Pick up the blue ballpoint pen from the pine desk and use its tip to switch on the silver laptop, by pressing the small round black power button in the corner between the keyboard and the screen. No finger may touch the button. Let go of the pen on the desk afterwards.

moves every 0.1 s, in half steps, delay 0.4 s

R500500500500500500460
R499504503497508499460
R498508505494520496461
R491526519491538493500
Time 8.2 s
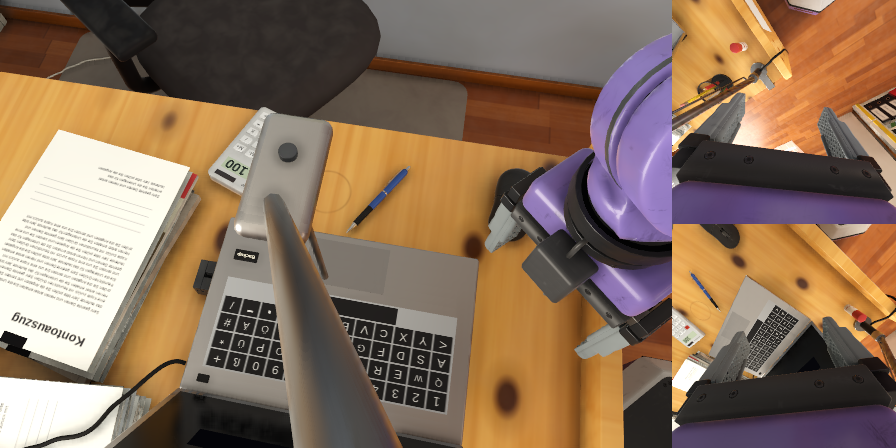C565 R537609282500600500556500417094e612524259 L560597191500600500556500417094e640549169

R483548537487558488500
R473572556483572485500
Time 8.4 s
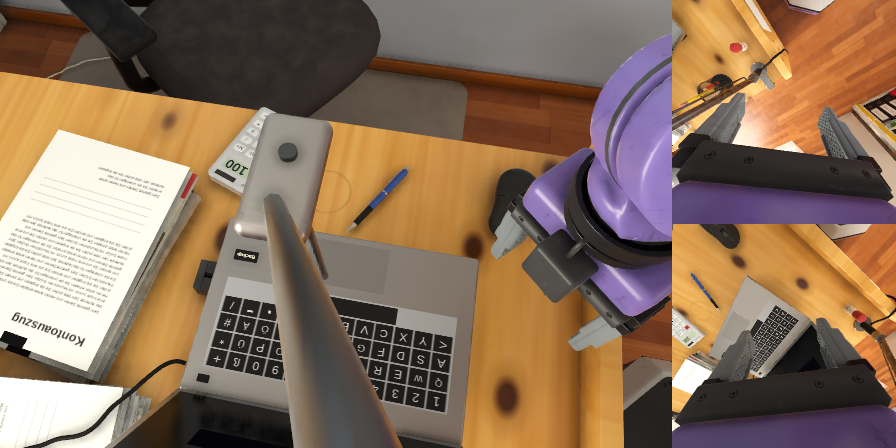C565 R537609282500600500556500417064e612524259 L560597191500600500556500417094e640549169

R466588570482580483500e394532552
R461596579482582483500e387542562
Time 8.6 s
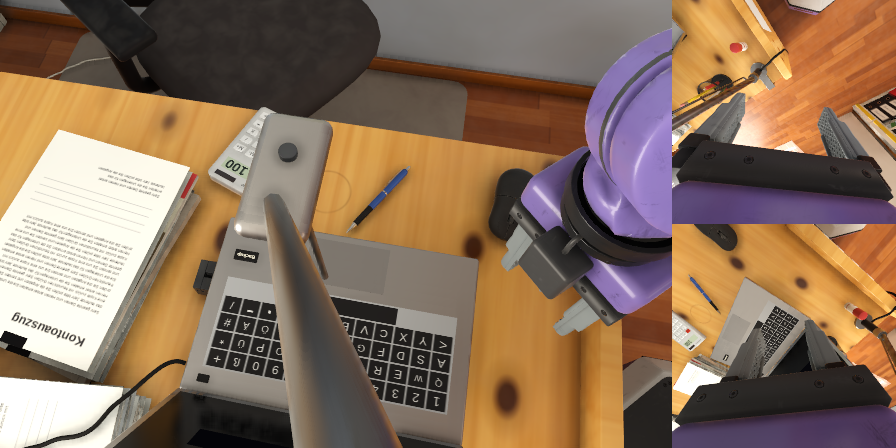C565 R537610282501600498552498415040e611524259 L560597191500600500556500417094e640549169

R461600583482584483500e387550568
R459600584482584483500e392558579
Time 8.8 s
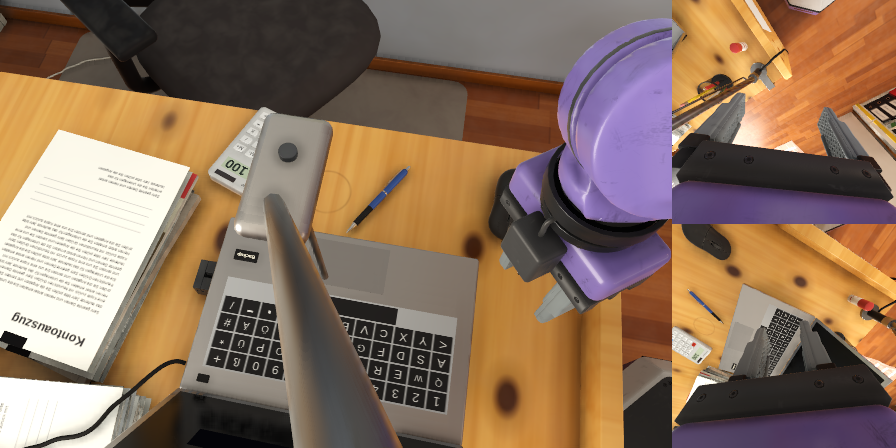C565 R536612284503600496543495410040e607524261 L560597191500600500556500417094e640549169

R459600584482586483500e401564584
R458598582482586483500e411570588
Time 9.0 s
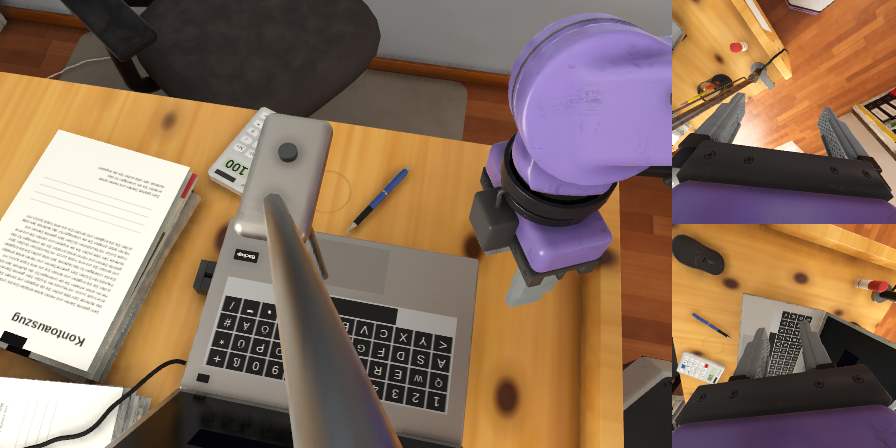C565 R533620290506599488518487402040e599526265 L560597191500600500556500417094e640549169

R458594582482586483500
R459590579484586483500
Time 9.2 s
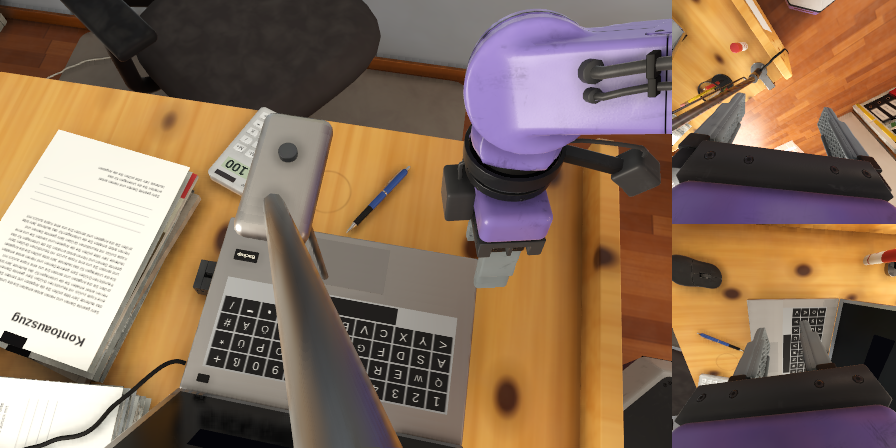C565 R530628296508598482495482402040e591529270 L560597192500600500556500417094e640549169

R458586578484586483500
R461580572484586483500
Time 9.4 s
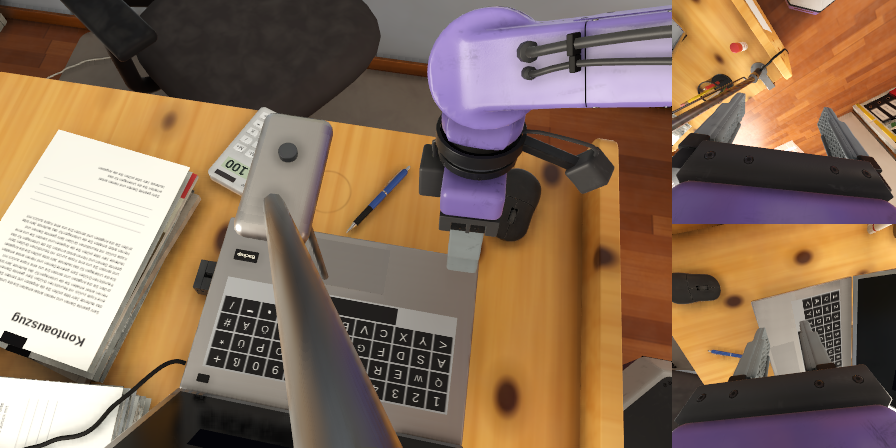C565 R527635303508597476473479406040e583534276 L560597191500600500556500417094e640549169

R462576570484586483500
R462570565485586485500e471572572
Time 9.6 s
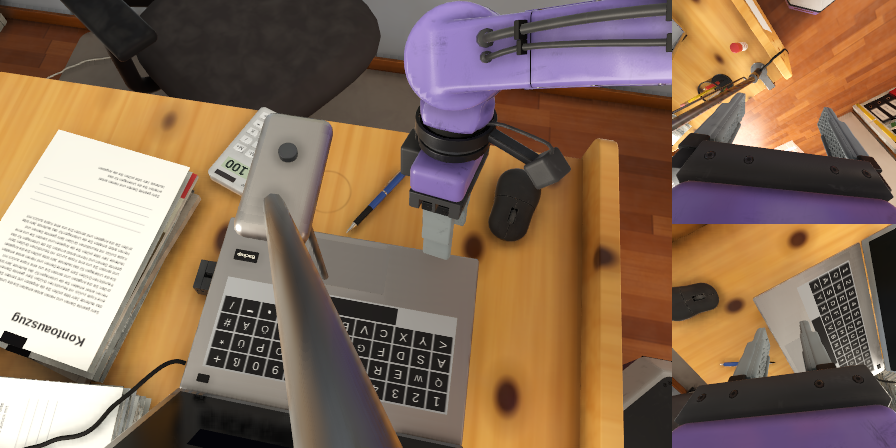C565 R523643309506595469451476416040e576540283 L560597192500600500556500417094e640549169

R465564562485586485500e479568565
R465558558485586485500
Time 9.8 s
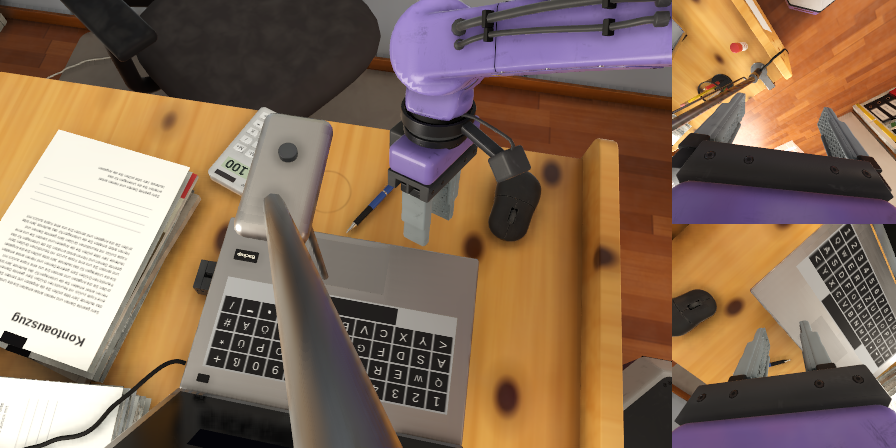C565 R520649315504593464432476430040e571545290 L560597192500600500556500417094e640549169

R467552552485586485500
R470546547485586485500
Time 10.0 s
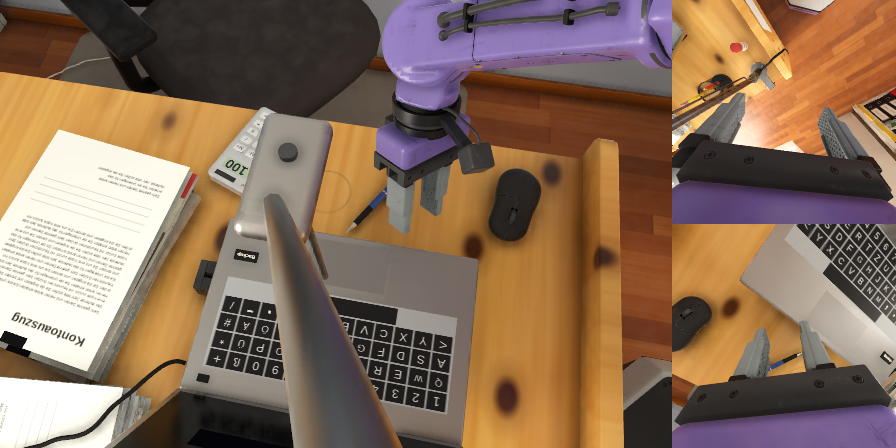C565 R517655320500592460417477448040e568551297 L560597192500600500556500417094e640549169

R472540542485586485500
R477534538487586484500
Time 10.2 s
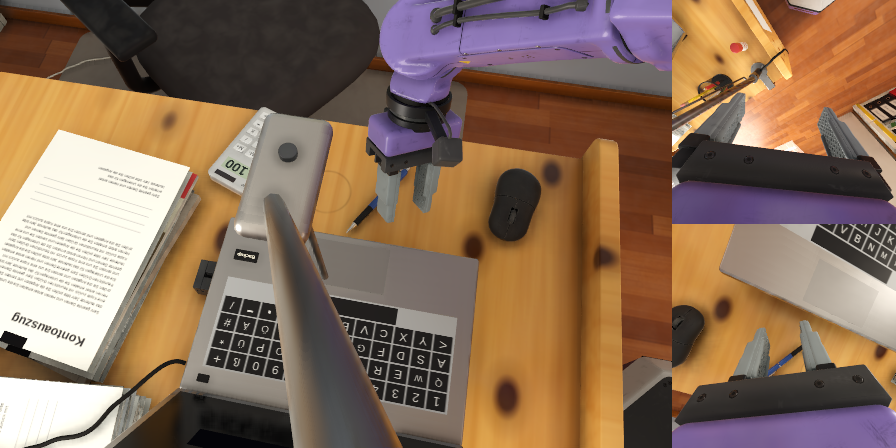C565 R515660325495590457407480469040e566557302 L560597192500600500556500417094e640549169

R481528532487586484500e499516513
R484522524488580486500e499508503
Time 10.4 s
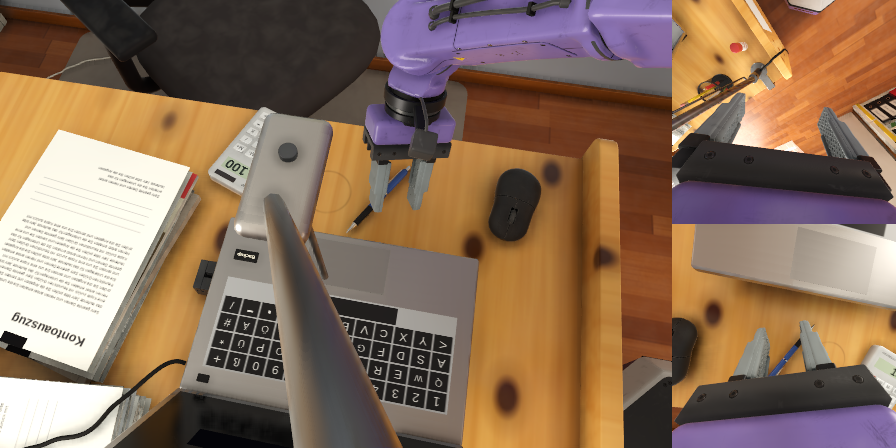C565 R512664329489589456402483492040e566561307 L560597192500600500556500417094e640549169

R490518517489572489500
R493516509492558492500
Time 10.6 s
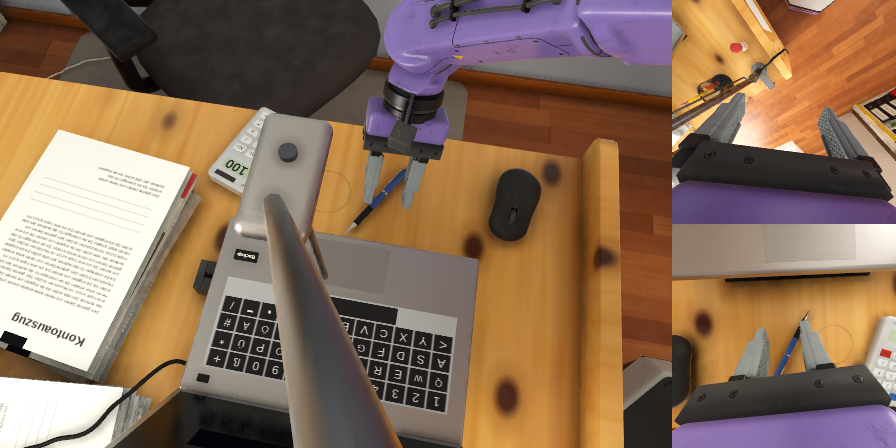C565 R510667332482588455402488515040e566565310 L560597192500600500556500417094e640549169

R496516506493542494500
R499514503
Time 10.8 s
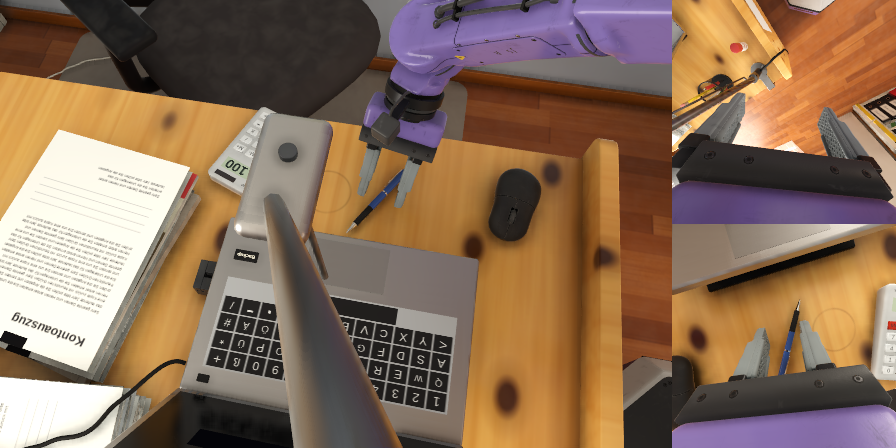C565 R509670335476587457407493537040e566566312 L560597192500600500556500417094e640549169

R501512502499512498500
R500506500
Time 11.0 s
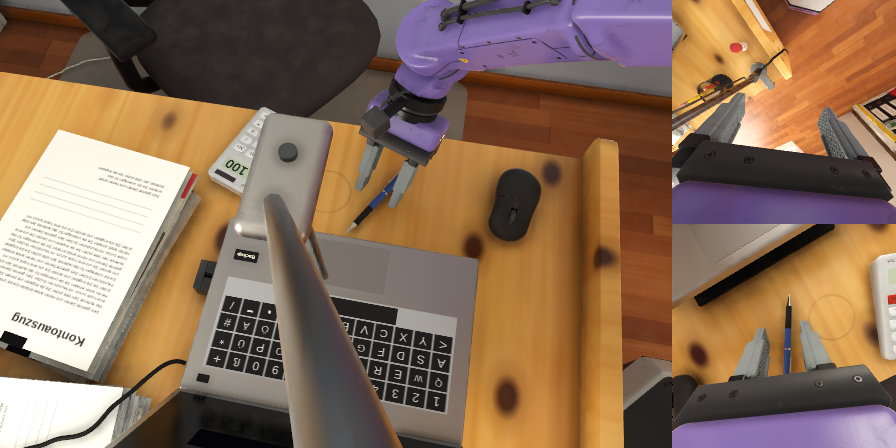C565 R508671336471587460416497554040e566567312 L560597192500600500556500417094e640549169

R500502500500502500500
hold
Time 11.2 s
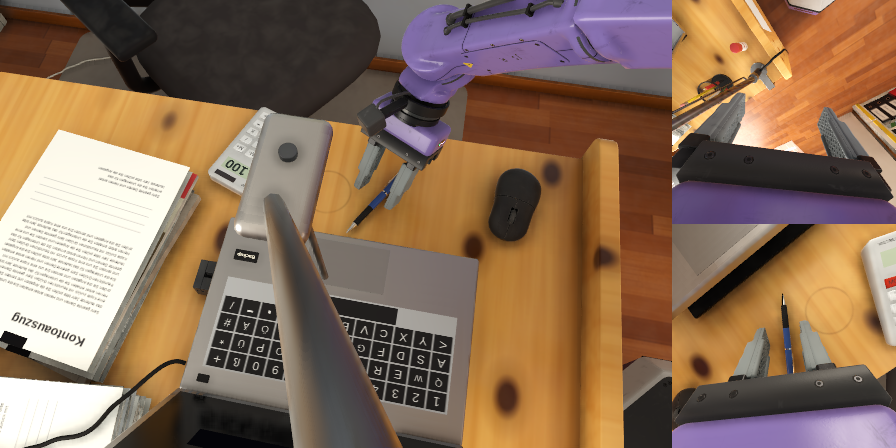C565 R508672336468587461421499561040e566566312 L560597191500600500556500417094e640549169

hold
hold
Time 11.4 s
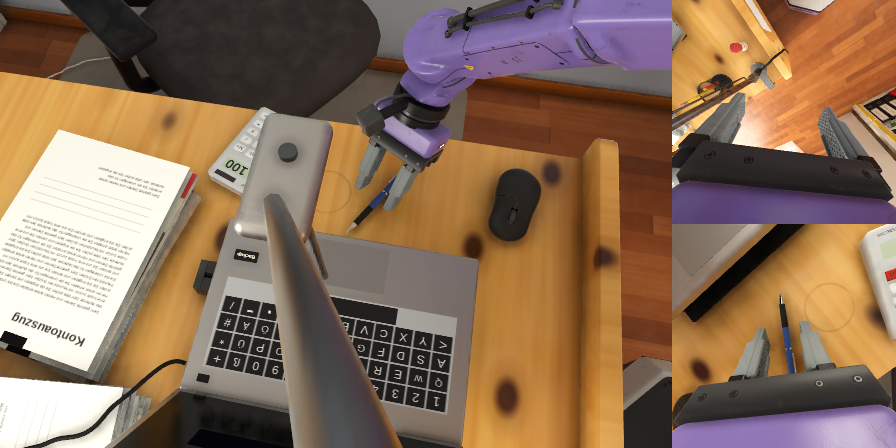C565 R508673337467587462424500565040e566567312 L560597192500600500556500417094e640549169

R500500500
R497504499
R497506499500502500500
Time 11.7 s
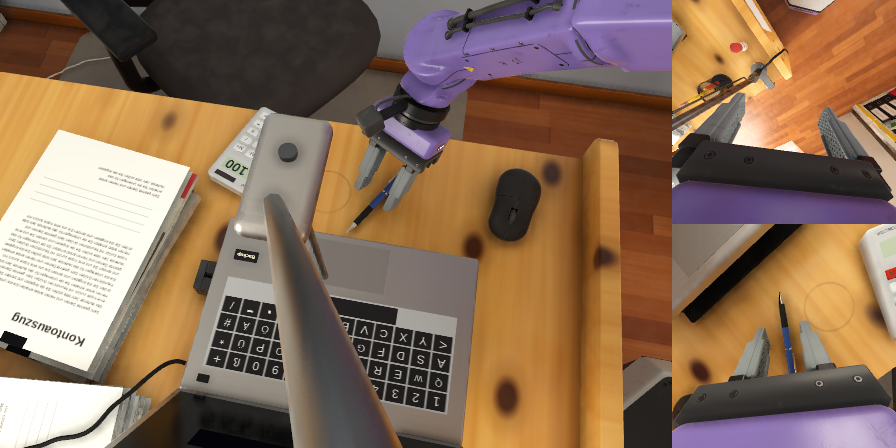C565 R508673337467587462425500566040e566567312 L560597191500600500556500417094e640549169

R498508501
R500510500
R500512500
